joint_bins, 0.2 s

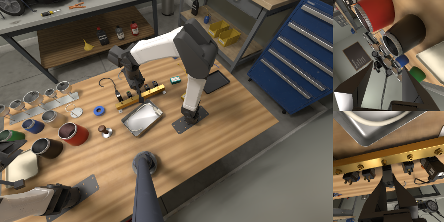R joints 30 2 118 40 104 34, 346 -157 874, 41 -5 -91, 11 99 0, 21. L joints -48 -12 133 47 27 -29, 302 356 931, 72 -53 -45, 13 74 -66, 75. Camera -107 -36 1446, 39 -26 -88, -56 -83 0

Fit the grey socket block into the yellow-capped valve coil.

128 128 128 128 130 128 131 128 128 128 128 128 128 255
